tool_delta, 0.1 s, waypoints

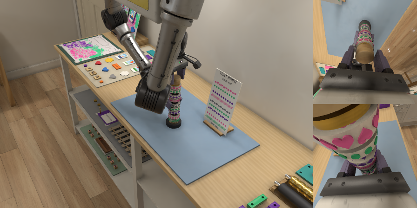R 77 806 1142, 60 40 -70, -76 0 -65, 51. L 78 678 1140, 0 100 0, -74 0 -67, 53. Camera 1737, 0 58 81, 100 0 0

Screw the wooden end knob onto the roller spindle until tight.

R498500501500499499492 L500499500500500442500
